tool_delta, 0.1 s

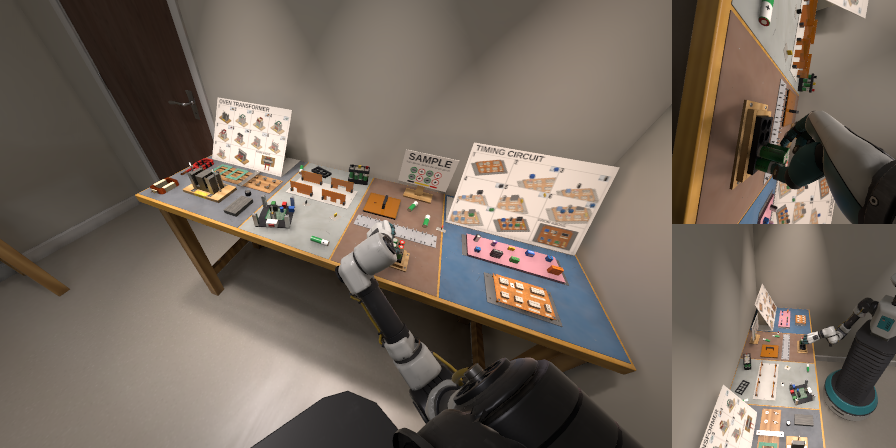R 190 502 463, 71 64 29, -39 1 92, 17, tips 15 24 124, 15 68 125, 6 43 72, -10 41 66, -22 40 59. Base. Head -30 38. Camera 567, 3 67 74, 100 -4 0

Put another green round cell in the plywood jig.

R489504485501505503499t500500500i500500500m500500501r500500500l500499501 B500500500 E500500
